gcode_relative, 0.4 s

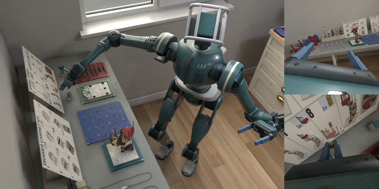R 484 -688 68, 32 -52 -80, -85 -53 1, 14. L 319 435 287, 86 -51 -7, -49 -77 -41, 110. Base. Camera 1294 454 1411, -58 -38 -73, -58 82 4

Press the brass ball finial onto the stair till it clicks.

T1 G91 G1 X0.6 Y40.1 Z74.7 A0.0 B-0.1 C3.6 S0.0
